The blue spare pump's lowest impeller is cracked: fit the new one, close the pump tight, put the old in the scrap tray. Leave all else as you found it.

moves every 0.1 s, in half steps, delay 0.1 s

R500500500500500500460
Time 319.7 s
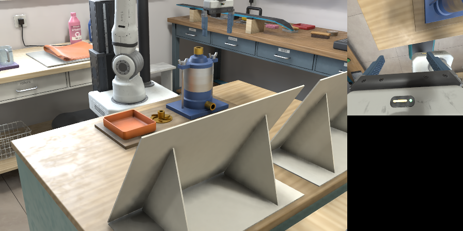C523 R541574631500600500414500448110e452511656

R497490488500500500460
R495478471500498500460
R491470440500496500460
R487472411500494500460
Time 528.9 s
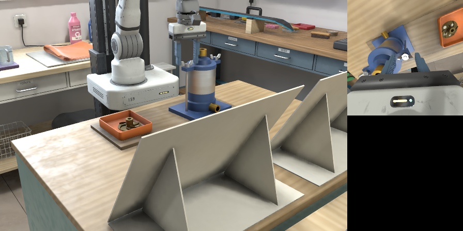C523 R509584558500600500406500465049e464493632

R498480501
R498454501
R500424500
R500408500
R502412499
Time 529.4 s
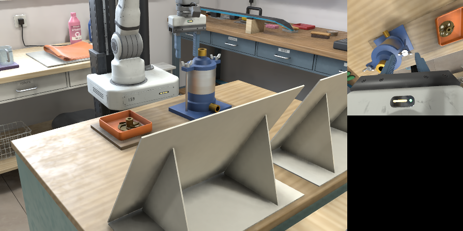C523 R509576558501600500406500465049e462493634

R500430500
R500462500
R500486500
hold
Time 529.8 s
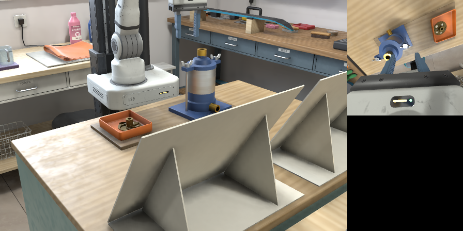C523 R509561558501600500406500465049e461492637

hold
hold
hold
hold
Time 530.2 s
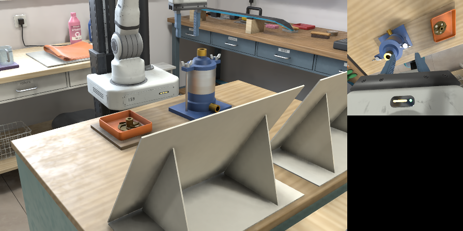C523 R509561558500600500406500465049e461492637

hold
hold
hold
hold
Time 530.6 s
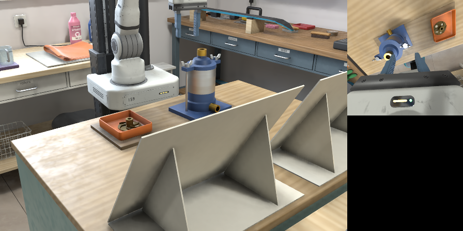C523 R509561558500600500406500465049e461492637

done
